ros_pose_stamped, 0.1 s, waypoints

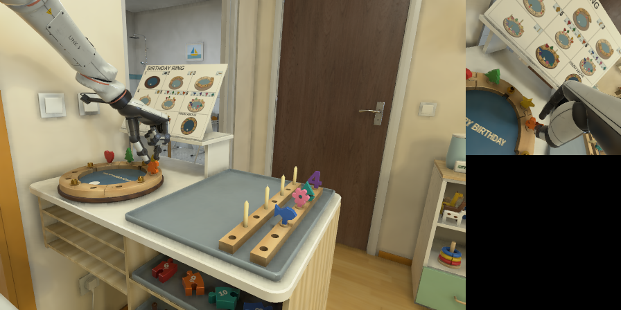R 649 270 106, 7 -16 -99, 100 -5 7, 4, tips 22 48 177, 22 85 178, 9 61 101, -14 58 90, -31 56 81. Base. Camera 53 -385 326, 84 49 -24, 51 -86 4
pose: {position: {x: 0.6487, y: 0.2695, z: 0.1059}, orientation: {x: 0.724, y: 0.684, z: -0.030, w: 0.080}}
gripper: {position: 0.0038}
thumb: {thumb_x: 0.0215, thumb_y: 0.0478, thumb_z: 0.1767}
index: {index_x: 0.0225, index_y: 0.0851, index_z: 0.1781}
middle: {middle_x: 0.0091, middle_y: 0.0608, middle_z: 0.1011}
ring: {ring_x: -0.0142, ring_y: 0.0583, ring_z: 0.0896}
little: {little_x: -0.0305, little_y: 0.0562, little_z: 0.0812}
base: {forward: 0.0000, left: 0.0000, turn_left: 0.000}

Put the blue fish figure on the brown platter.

pose: {position: {x: 0.6475, y: 0.2572, z: 0.1310}, orientation: {x: 0.727, y: 0.681, z: -0.031, w: 0.079}}
gripper: {position: 0.0033}
thumb: {thumb_x: 0.0216, thumb_y: 0.0476, thumb_z: 0.1768}
index: {index_x: 0.0218, index_y: 0.0847, index_z: 0.1781}
middle: {middle_x: 0.0091, middle_y: 0.0608, middle_z: 0.1041}
ring: {ring_x: -0.0142, ring_y: 0.0583, ring_z: 0.0919}
little: {little_x: -0.0305, little_y: 0.0562, little_z: 0.0842}
base: {forward: 0.0001, left: -0.0001, turn_left: 0.000}
